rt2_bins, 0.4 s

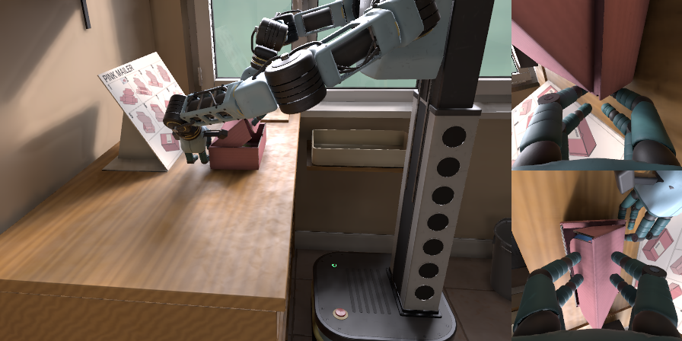R 425 56 878, 33 -1 -94, 94 -4 33, 40, tips 19 -29 131, 19 28 131, -19 28 131, -19 -28 131. L 548 85 781, 0 -71 -70, 0 70 -71, 14, tips 18 15 131, 19 -15 131, -19 -15 131, -19 15 131. Base. Camera 284 1083 1181, 10 -90 -41, -99 -10 -3

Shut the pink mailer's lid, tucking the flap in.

0 123 128 113 127 93 128 180 128 131 127 128 123 127 128 123 126 128 132 127 128 128 128 128 128 128 224 128 128 128 128 128 128 128 128 128 128 128 128 128 128 128
